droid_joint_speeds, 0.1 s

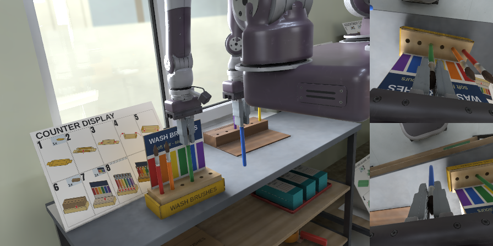R joints -34 39 18 117 0 6 39, 325 -9 227, 1 1 -100, 9 100 1, 13. L joints -8 37 35 95 -1 12 5, 406 139 197, 0 0 -100, 9 100 0, 13. Torso joints 847. Base. Camera -280 644 502, 77 -57 -29, -61 -78 -11

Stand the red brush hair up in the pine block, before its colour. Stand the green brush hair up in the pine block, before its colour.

[0.00, 0.00, 0.00, 0.01, 0.00, -0.01, 0.01, 0.91, 0.01, 0.25, 0.05, -0.17, -0.02, -0.13, 0.02, 0.91, 0.001, 0.000, 0.000, 0.00]
